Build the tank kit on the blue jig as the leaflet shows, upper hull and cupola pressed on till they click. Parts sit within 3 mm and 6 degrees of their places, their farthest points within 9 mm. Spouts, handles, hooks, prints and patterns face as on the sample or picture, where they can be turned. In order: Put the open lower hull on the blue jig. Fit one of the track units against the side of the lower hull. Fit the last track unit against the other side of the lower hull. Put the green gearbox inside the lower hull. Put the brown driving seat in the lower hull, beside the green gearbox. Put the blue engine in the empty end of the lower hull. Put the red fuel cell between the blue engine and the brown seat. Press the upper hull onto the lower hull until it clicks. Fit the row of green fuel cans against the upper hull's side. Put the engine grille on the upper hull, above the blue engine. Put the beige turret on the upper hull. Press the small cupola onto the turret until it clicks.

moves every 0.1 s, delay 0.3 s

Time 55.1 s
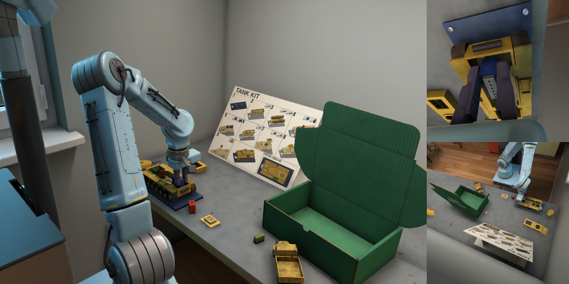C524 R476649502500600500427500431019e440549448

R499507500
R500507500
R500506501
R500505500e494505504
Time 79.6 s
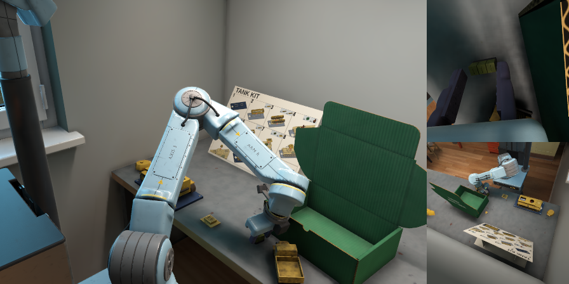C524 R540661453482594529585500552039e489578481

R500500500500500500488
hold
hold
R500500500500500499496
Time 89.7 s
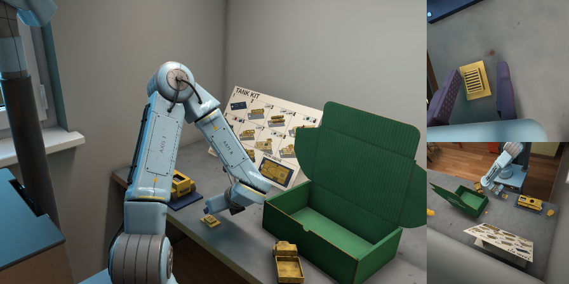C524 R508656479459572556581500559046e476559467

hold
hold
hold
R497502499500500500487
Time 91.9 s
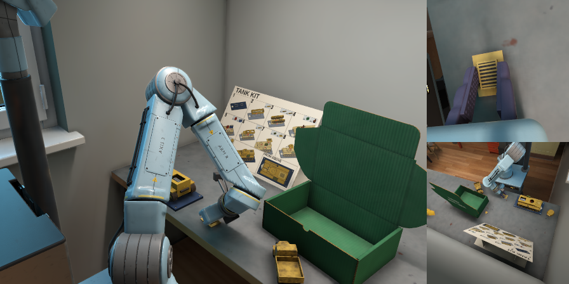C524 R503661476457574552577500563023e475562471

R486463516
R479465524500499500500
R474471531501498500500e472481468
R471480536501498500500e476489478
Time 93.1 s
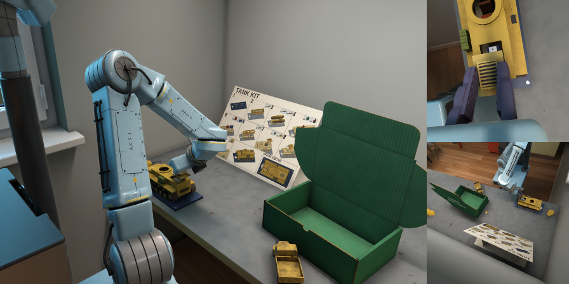C524 R477640508454574549573500568023e446549452

hold
hold
hold
R500503500499499501500
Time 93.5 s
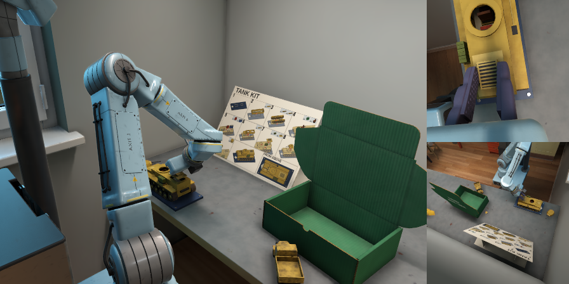C524 R476641510454574549573500568023e445551453

R500505500
R501507501
R500507500
R500506500
R500505500
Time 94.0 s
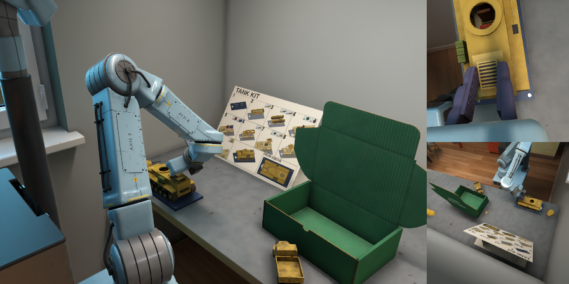C524 R476643510453574548572501569023e445551455

hold
hold
R500502500
R500501500499500499504
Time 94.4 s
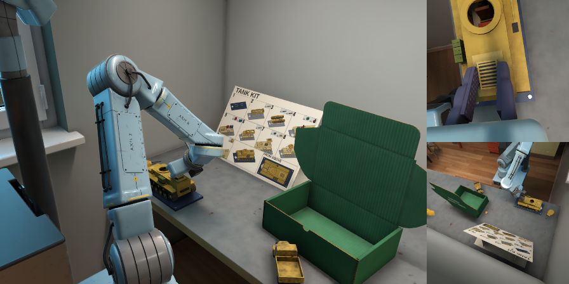C524 R476644510453574548572501569023e446553456

hold
hold
R500498500
R501496501
R501495501
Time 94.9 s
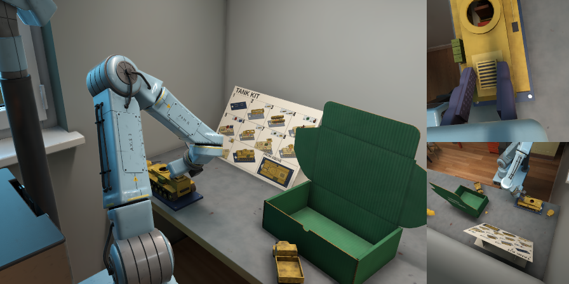C524 R476645510454575548572501569027e445553456

R500495500
R498494501500501500500
R497494504499502499500
R492492509497504497500
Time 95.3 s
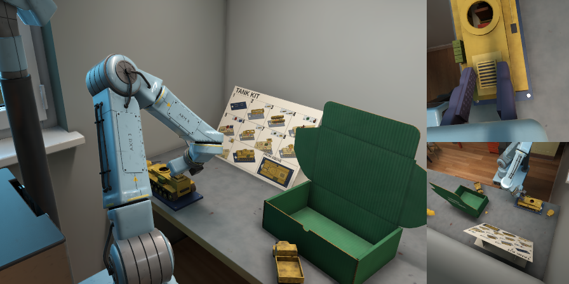C524 R476643510454575548572501569027e445552456

R486492514495506495534
R480494519492509493500
R478497523490510492500
R477500524489511492500
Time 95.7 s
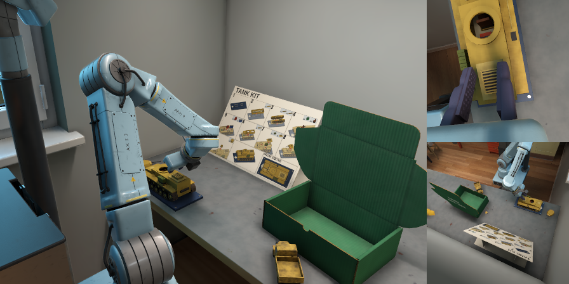C524 R474640513458577547575501566027e443551453

R478502523489512492500
R479504521489513493500
R481505519489514495500
R483505518490515496500
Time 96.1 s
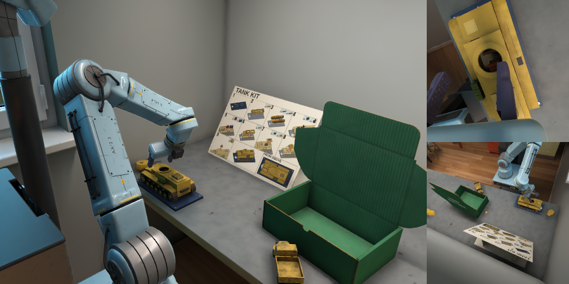C524 R465639523474588540585501553061e429555450

R483505516491516496500
R484505515491516497500
R486506514492516498500
R488506512492517499500
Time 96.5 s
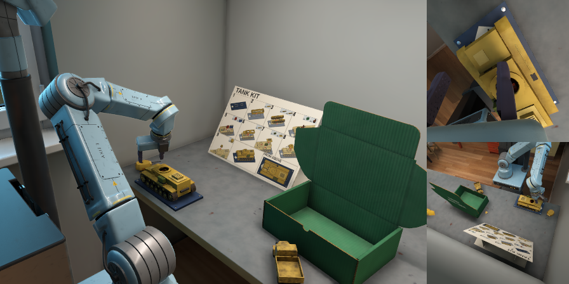C524 R456641532491596528595500531061e415566454

R488506511493517499500
R489506511494518500500
R490505509494518500500
R491505508495518501500
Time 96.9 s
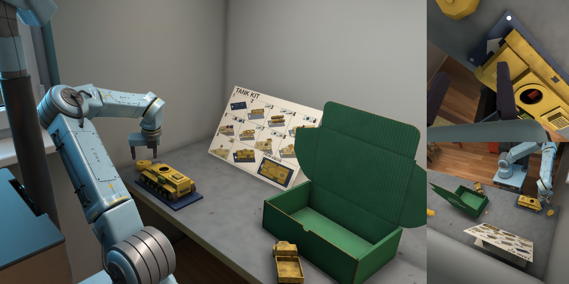C524 R450644537499599517600500507061e411574459

R491506508495518501500
R492506507496518501500
R493505506497518501500
R493505505497518501500
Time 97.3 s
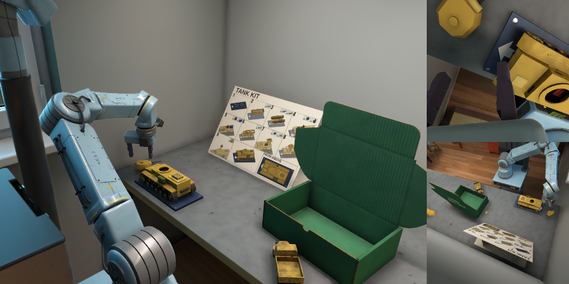C524 R446646541501599510599500483061e410578463

R494505505497518501500
R495505504498519502500
R496505504498519502500
R496505504498519501500
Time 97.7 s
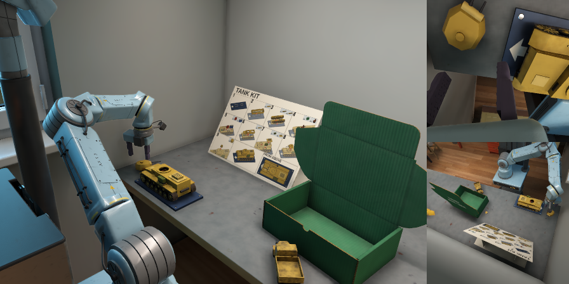C524 R443648543502600504590500457061e411582466

R497505503499518501500
R497505502499518501500e502502503
R498505502499518501500e503501503
R498505502500518500500
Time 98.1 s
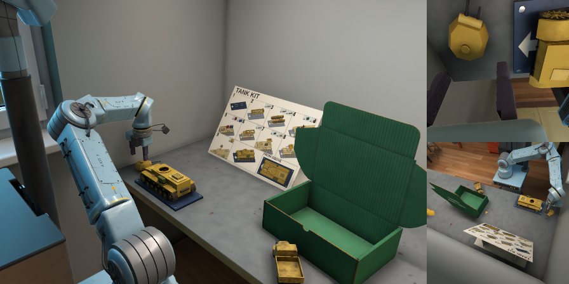C524 R441650545501600501575500433061e411585469

R498505501500519500500
R498504501500518500500
R500504501500516500500
R500503500500512500500
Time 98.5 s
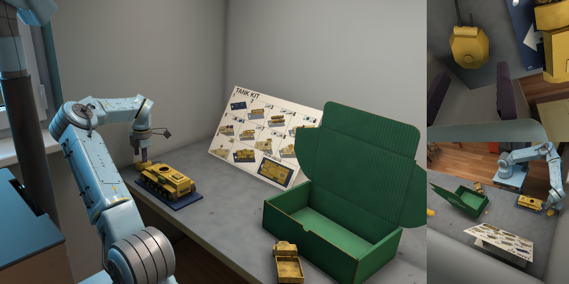C524 R441652546500600500554500416061e412586470

R500502500500508500500
hold
hold
hold
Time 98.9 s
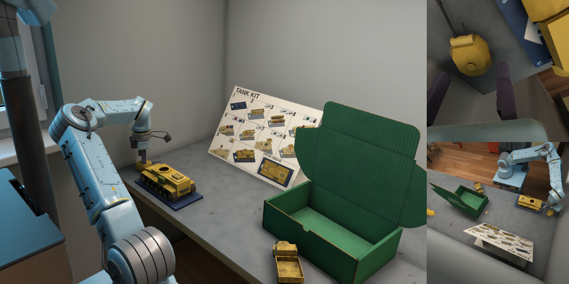C524 R440654546500600500534500406061e411588471

R499503502500500500496
R498507504
R498512505500501501500
R498515505
R499515504
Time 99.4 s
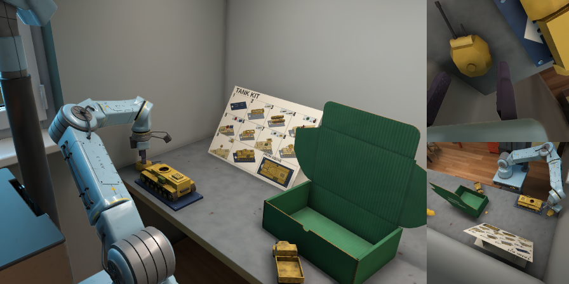C524 R440654546500600500532500405061e411588471

R499513502
R499509501
R499505501
hold
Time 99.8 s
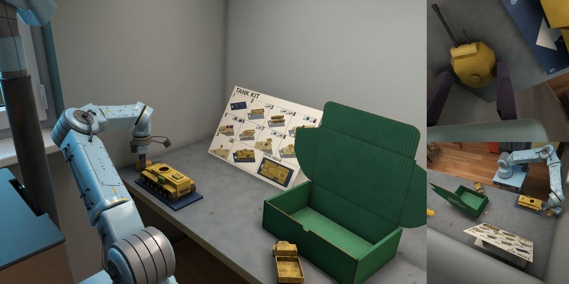C524 R439661548499600500532500405057e411593474

hold
R500500500500500500491
hold
hold
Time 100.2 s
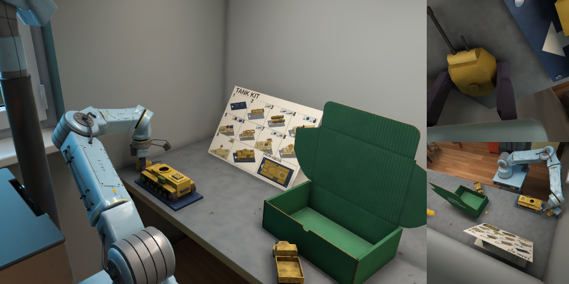C524 R439663549499600500532500405057e411594474

hold
R501500500500500500497
hold
R500500500
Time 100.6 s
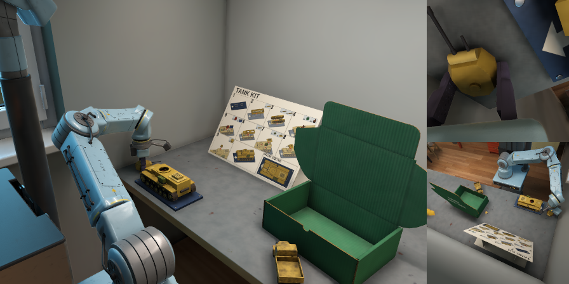C524 R439663549499600500532500405050e411594474

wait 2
R500497500
R500494500
R501486499500498500500
R503478498500495500500
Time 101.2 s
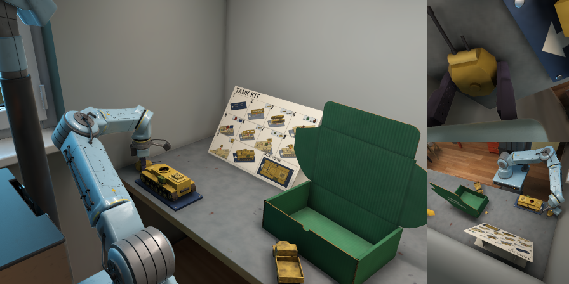C524 R439663549499600500532500405049e411594474

R505472496500490500500
R507471495500486500500
R508475493500484499500e506481492
R509480492500482500500
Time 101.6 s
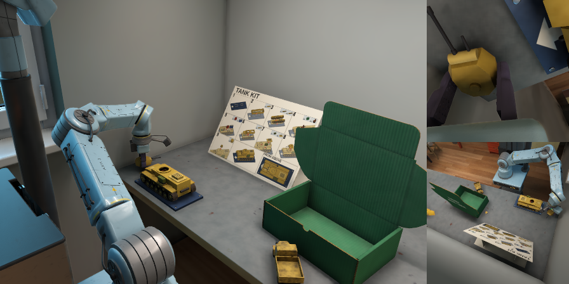C524 R440657548499600500535500406049e412590473

R508485492500481500500
R509488493500482500500
R508490492500482500500
R509491492500481500500
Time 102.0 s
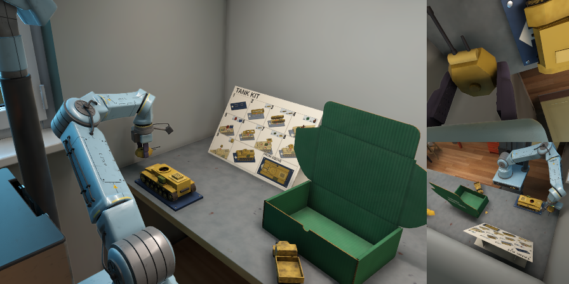C524 R443646545500600500556500417049e414583470

R509492492500481500500
R509493493500482500500
R509494493500482500500
R509496492500481500500
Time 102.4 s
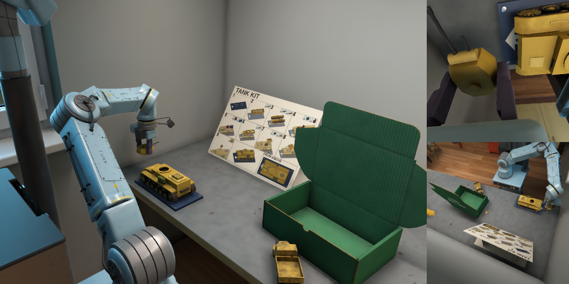C524 R447641542500600500579500439049e415578467

R509496492500481500500
R508496492500481500500e504491495
R508497493500482500500e505492495
R509498492500482500500e504493496
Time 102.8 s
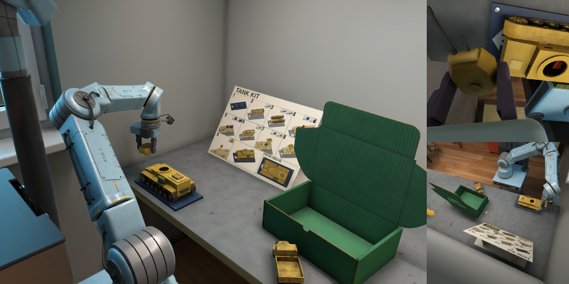C524 R450639539499600500592500460049e416575465

R509498492500482500500e503494496
R509498493500481499500e503494496
R509500493500481499500
R509500492500482500500
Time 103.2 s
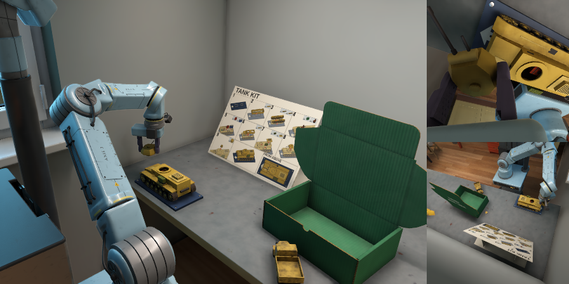C524 R454638535499600500599501487049e418572463

R509500492500482500500
R509500493500481500500
R508501492500481500500
R509501492500482500500
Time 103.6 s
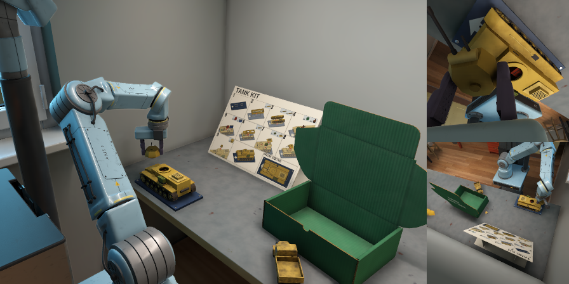C524 R458638532500600500599500515049e419570462

R508502492500482500500
R509504493500482500500
R508505493500483500500
R507506494500484500500
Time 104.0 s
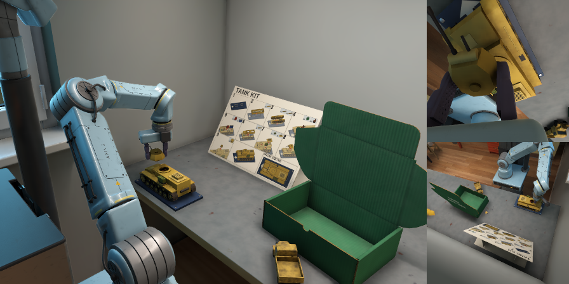C524 R462638528500600500589500545049e421567460

R505506495500489500500
R503504497500493500500
R502502499
hold
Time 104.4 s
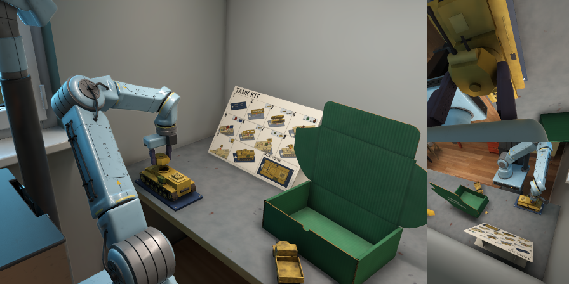C524 R465640526500600500577500564049e422566460

R500500500
hold
hold
R500502500
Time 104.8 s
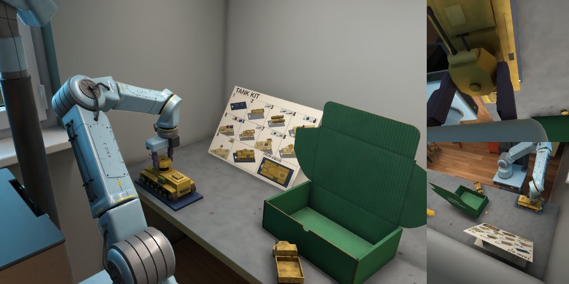C524 R466641525500600500573500569049e422566460

R501505501499501500500
R501507501
R501509501e501502503
R500509500e501501503
R500507500
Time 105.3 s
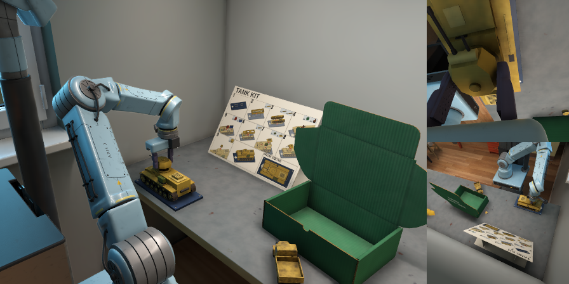C524 R466643525500600499573501568049e422567461

R499507501
R499504501
R499503501
hold
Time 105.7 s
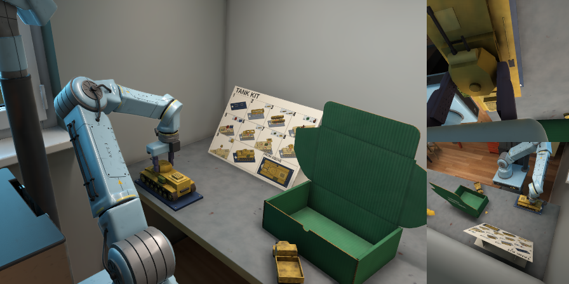C524 R467646525500600499573501568049e422568462

hold
R499502501
R499501501500500500503
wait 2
R500499501
R500497501
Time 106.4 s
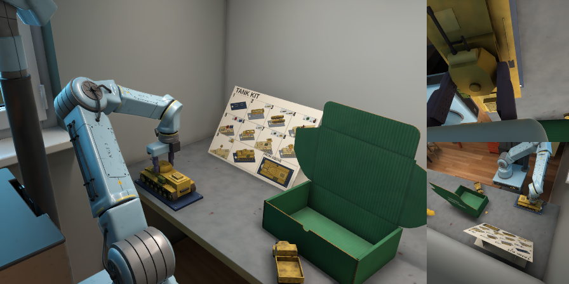C524 R467646525500600499573501568053e422568462

R500495501
R500494500
R501492500500501500500
R502489499500503500500
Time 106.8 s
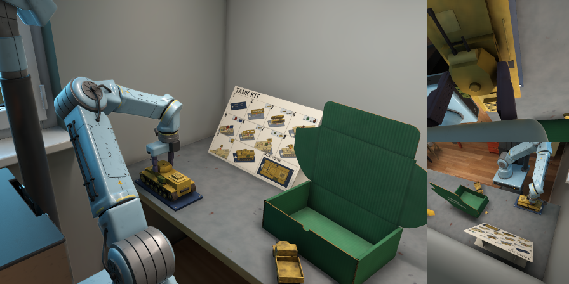C524 R467645525500600499573501568052e422568462

R506483497501506500500
R511477496503510501500
R518475493504513502500
R522479491505515504492
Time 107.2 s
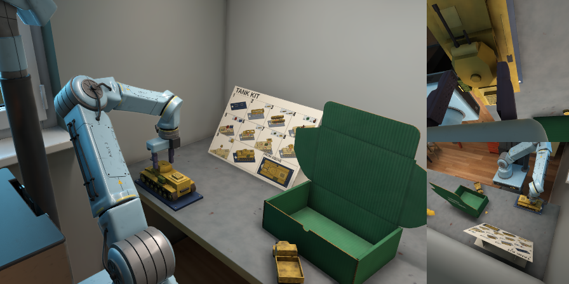C524 R467642525500600499575501567052e423566461

R526485490506516504500
R528489490507517504500
R528494490508516503500
R529497490509516503500
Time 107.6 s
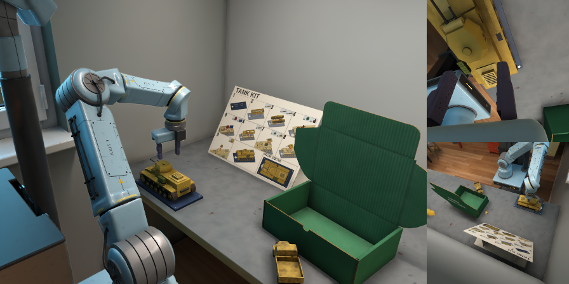C524 R474632522497600505585500552052e427561457

R529499490509516503500
R529500490509516502500e512492495
R529502489508516501500e511493496
R529504490508517501500
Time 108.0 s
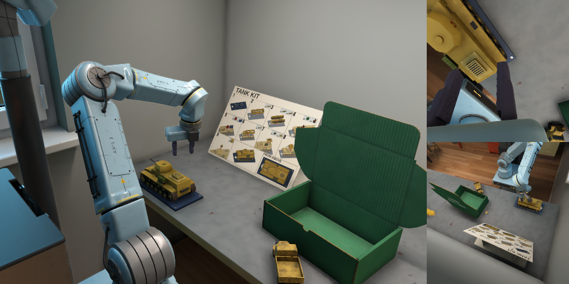C524 R486629518495598518595500530044e432556455

R529505490509517500500
R528505490509516500500
R527506490508516499500
R528506491508516499500
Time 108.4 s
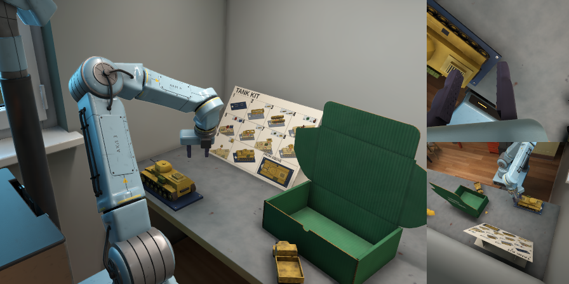C524 R499630514498595531600500505044e436553453

R527507491508517498500
R527507490507517498500
R525508491507516497500
R525508491507517497500
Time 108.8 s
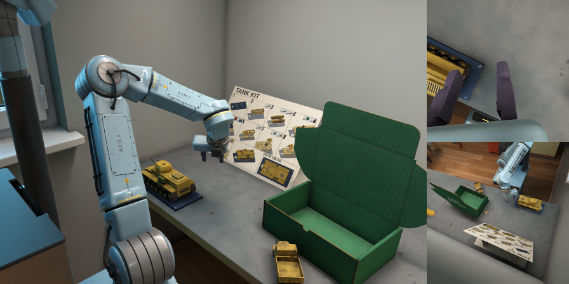C524 R512633509510589544597500478044e440553455

R524509491506517497500
R523509491506517496500
R523509491506517496500
R522509491505517496500
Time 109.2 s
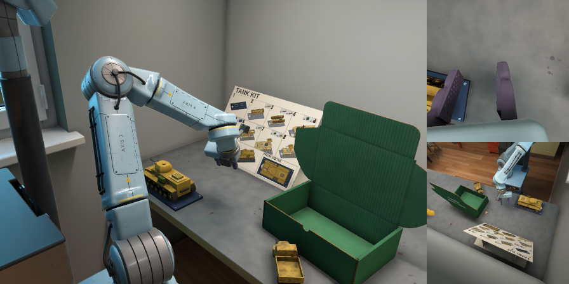C524 R522636505523585548590500456044e441554457

R522510491504518496500
R520510491504518496500
R519509491504517496500
R518510492503517496500
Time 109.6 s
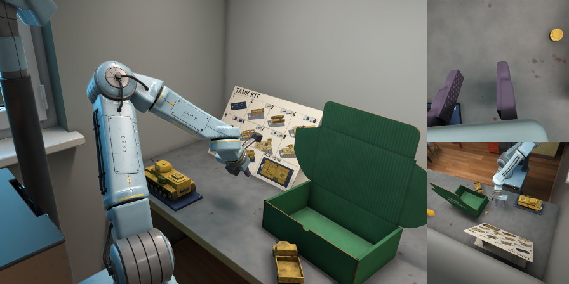C524 R532640501540579547576500435044e442559463

R517510493503518496500
R515510493502518496500
R514509493502517496500
R513510493501518496500
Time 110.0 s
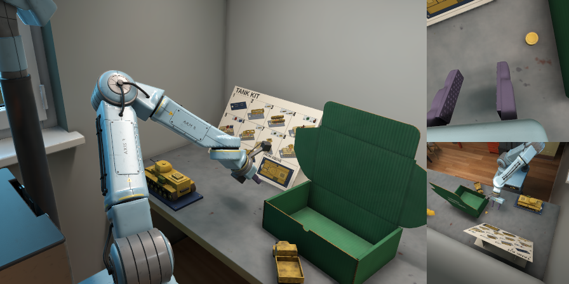C524 R541645497558573536553500415044e440568472

R512511493501518497500
R511510493501518497500
R509509494500517497500
R507508495500515498500
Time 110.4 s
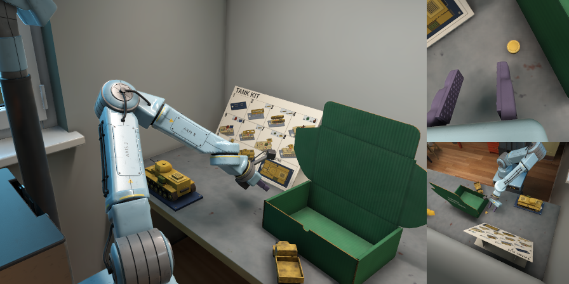C524 R547649494570569520528500404044e441574477

R506507496500515498500e540474485
R505507495500517498500e534486492
R503509495500518499500
R503509495500518499500
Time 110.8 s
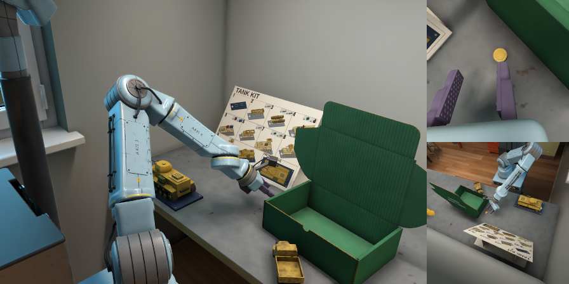C524 R551653491575566505507500400044e451567474

R502508497500515500500e510508508
R500505498500510500500
R500503499500505500500
R500501500500502500500
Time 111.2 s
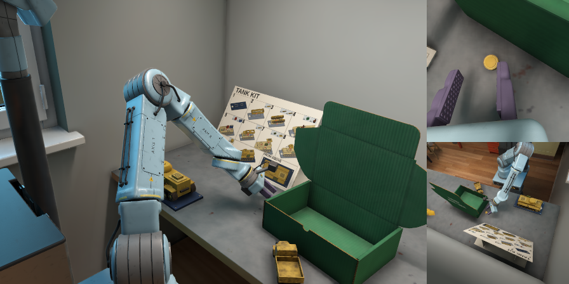C524 R553657489575564483478500402044e463565474

hold
hold
R503504500500500500487e498506505
R506508501e498511510
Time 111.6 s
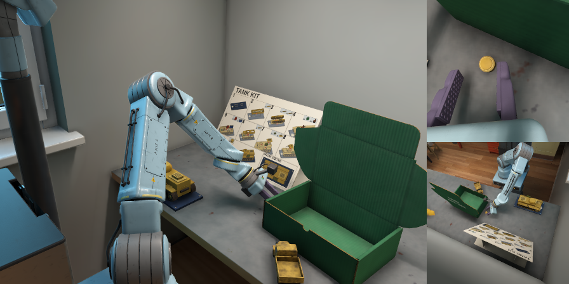C524 R553658489573564478471500404044e464566475

R509511501e500515513
R510511500
R508509500
R505505500
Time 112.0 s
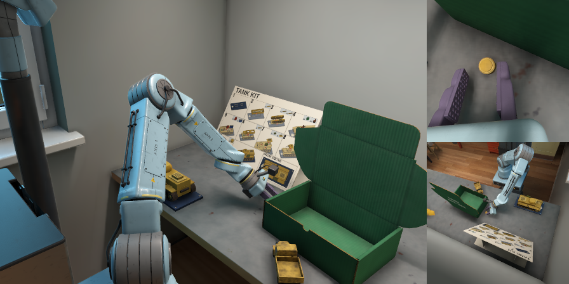C524 R554659489573564478471500404031e463569477

hold
hold
R500500500500500500485
hold
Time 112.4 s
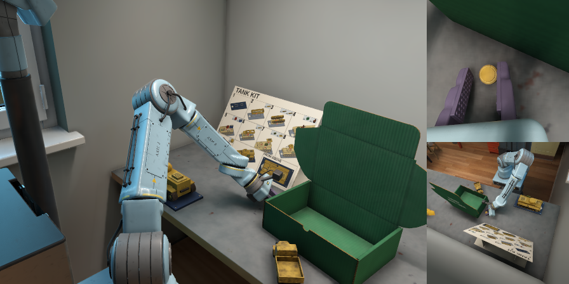C524 R557663489573564478471500404031e465573480

hold
hold
hold
R500500500500500500493
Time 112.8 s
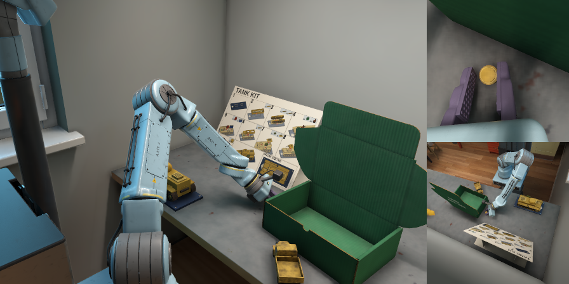C524 R557663489573564478471500404022e465573480

R500500500500500500504
hold
hold
hold
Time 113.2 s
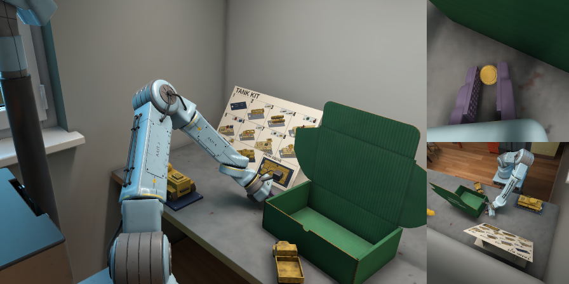C524 R557663489573564478471500404021e465573480

hold
R500498500
R499494500
R497485501500500501500
R494476502501499503500e500478481
R488467504501498504500e493472475
